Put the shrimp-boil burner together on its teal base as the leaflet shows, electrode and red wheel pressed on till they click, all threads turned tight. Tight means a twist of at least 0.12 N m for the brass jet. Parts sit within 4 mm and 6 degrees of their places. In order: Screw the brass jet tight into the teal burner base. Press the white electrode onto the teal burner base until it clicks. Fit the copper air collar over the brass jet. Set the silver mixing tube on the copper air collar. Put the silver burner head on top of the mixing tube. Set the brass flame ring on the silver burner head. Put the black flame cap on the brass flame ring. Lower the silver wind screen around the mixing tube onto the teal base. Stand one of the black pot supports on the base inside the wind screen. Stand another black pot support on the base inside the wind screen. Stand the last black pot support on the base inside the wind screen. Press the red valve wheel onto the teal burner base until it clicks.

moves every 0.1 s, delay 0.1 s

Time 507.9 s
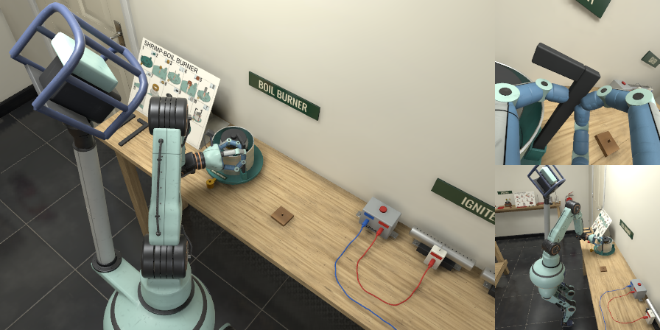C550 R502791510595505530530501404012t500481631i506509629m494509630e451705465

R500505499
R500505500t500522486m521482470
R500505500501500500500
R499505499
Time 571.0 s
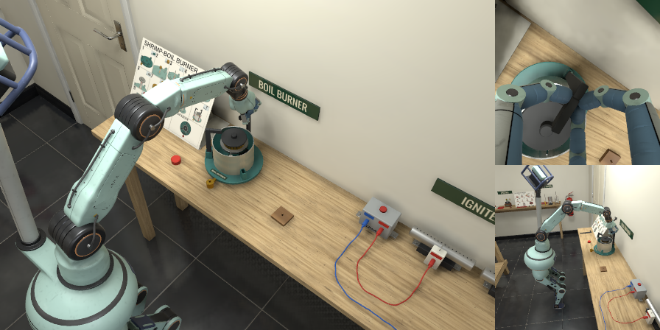C550 R503784549518593531583502444006t500485632i505507630m492505632e431709468

R500505500
R500504500
R500504500
R500504500
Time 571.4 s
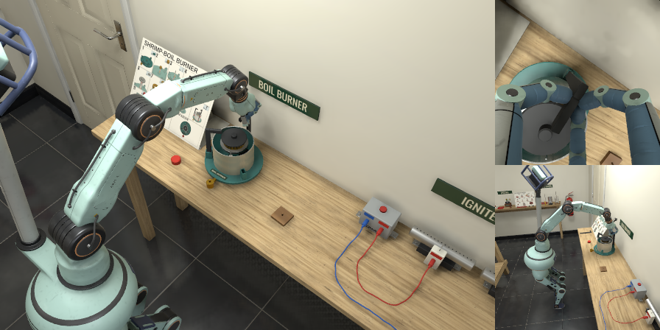C550 R503787549518593531583502444006t500485632i505507630m492505632e431710469

R500504500i486487483
R500505500500499501500
R500505500
R501504500
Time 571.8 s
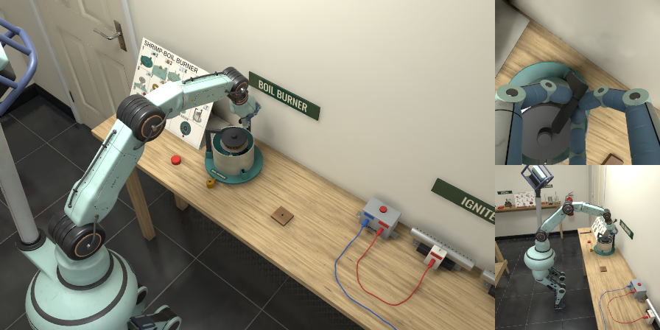C550 R503789549517593531584503445006t500485632i505507630m492505632e432711469

R500503500
R500504499
R500504499
R500504500
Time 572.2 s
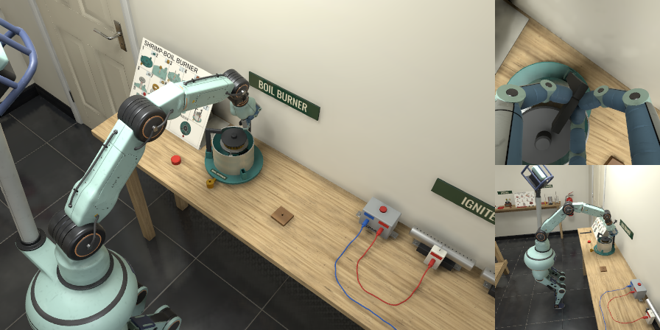C550 R503791549517593531584503445006t500485632i505507630m492505632e433711469

R500503500
R499502500
hold
hold
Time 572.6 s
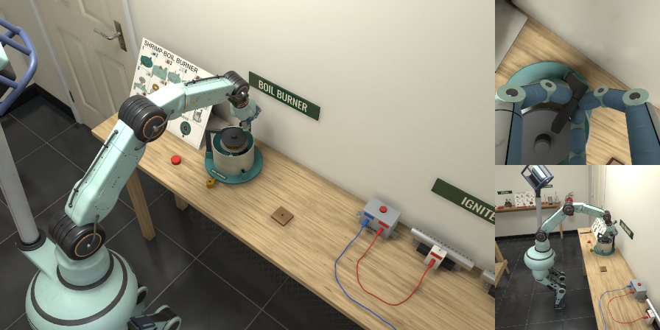C550 R503792549517593531584503445006t500485632i505507630m492505632e433712470

hold
Rt500508496i492493492m509492492
Rt500500499i499500500m501500500
Rt500498500i502501500m498501500
Rt500496500i504502500m497502500
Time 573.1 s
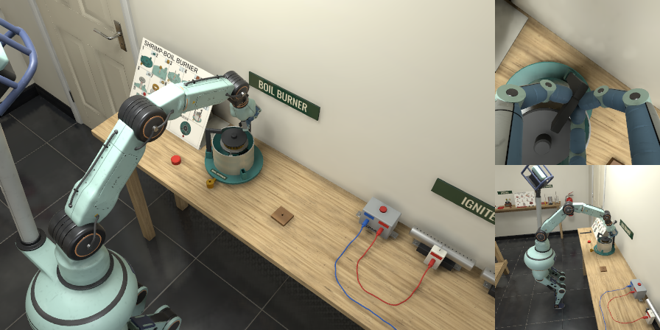C550 R503792549517593531584503445008t500484633i505507630m491505633e433711470

Rt500494499i509504500m492504499
Rt500494499i510503501m492504499
Rt500499500i508501502m494503500
Rt500502500i505500502
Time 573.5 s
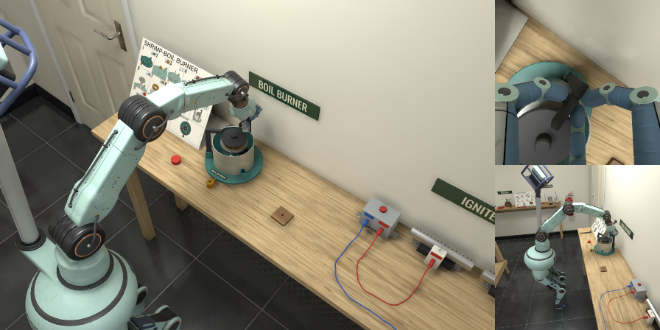C550 R503792549517593532584503445023t500477632i513510631m484509632e433711469

hold
hold
hold
hold
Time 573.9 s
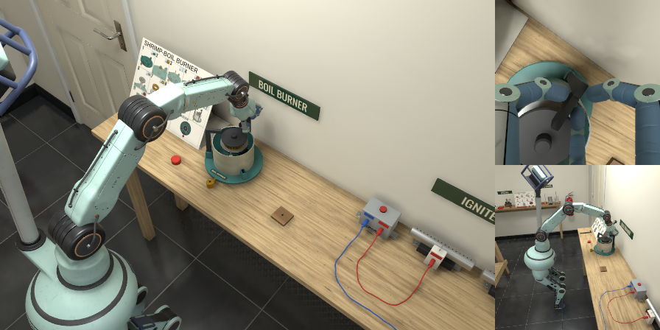C550 R503792549517593532584503445024t500480632i517510632m483510632e433711470

hold
hold
hold
hold
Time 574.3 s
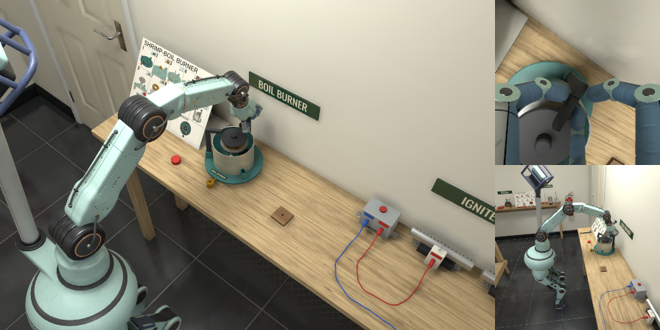C550 R503792549517593532584503445024t500480632i517510632m483510632e433711470

hold
hold
R500491500t500496500i504502500m497502500
R498482499t500494500i506503500m494503500
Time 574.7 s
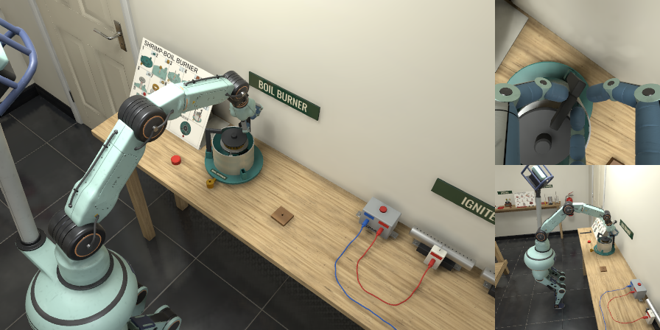C550 R503792549517593531584503445024t500480632i517510632m483510632e432711469

R484478498499501501500m495503500
R469479497499502502500
R455487495497502504500
R448496494496502506500
